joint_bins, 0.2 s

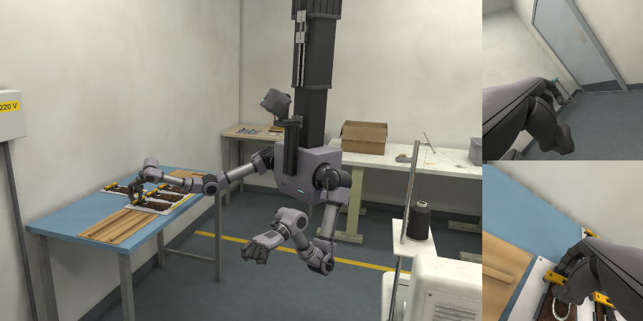R joints 58 24 51 -13 -86 46, 641 -590 31, 1 1 -100, 41 -91 -1, 31, tips 14 24 124, 22 69 125, 5 71 125, -11 40 62, -27 39 55. L joints 18 11 131 7 -83 7, 548 301 71, 47 0 -88, -88 0 -47, 23, tips 15 -20 108, 23 -72 109, 5 -44 74, -11 -40 66, -27 -37 60. Torso joints 258. Base. Camera 1239 1197 773, -56 -78 -28, -82 58 1

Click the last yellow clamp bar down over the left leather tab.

131 128 128 128 126 127 78 128 128 128 128 127 128 128 126 128 128 128 129 128 128 129 128 128 128 128 128 128 62 128 128 128 128 128 128 128 128 128 128 128 128 128 128 128 128 128 128 128
